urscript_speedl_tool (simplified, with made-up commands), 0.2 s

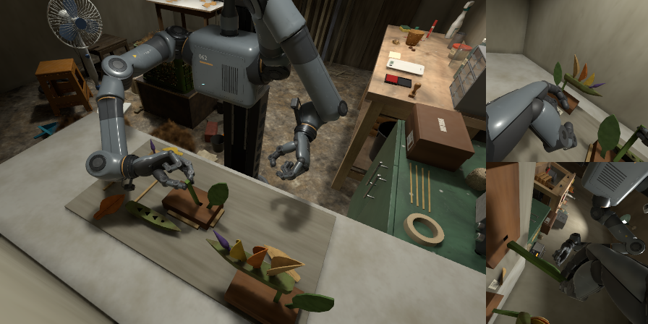R -132 496 411, 79 13 -61, 62 -21 76, 6, tips 16 36 123, 25 59 125, 6 59 124, -14 43 56. L 106 489 452, -80 52 -31, -38 -2 93, 14, tips 17 -25 108, 26 -67 109, 6 -44 75, -13 -40 66. Base. Camera 691, 3 71 70, 100 -4 0

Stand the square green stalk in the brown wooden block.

right: speedl(in_tool([-0.010, 0.089, -0.030, -0.45, -0.23, -0.72]), a=5)
right: rq_move(255)
right: set_thumb([0.000, 0.000, 0.000])
right: set_index([0.000, 0.000, 0.000])
right: set_middle([0.000, 0.000, 0.000])
right: set_ring([0.000, 0.000, 0.000])
left: speedl(in_tool([0.000, 0.000, 0.000, 0.00, 0.00, 0.00]), a=5)
left: rq_move(218)
left: set_thumb([0.000, 0.000, 0.000])
left: set_index([0.000, 0.000, 0.000])
left: set_middle([0.000, 0.000, 0.000])
left: set_ring([0.000, 0.000, 0.000])
set_base([0.000, 0.000, 0.00])
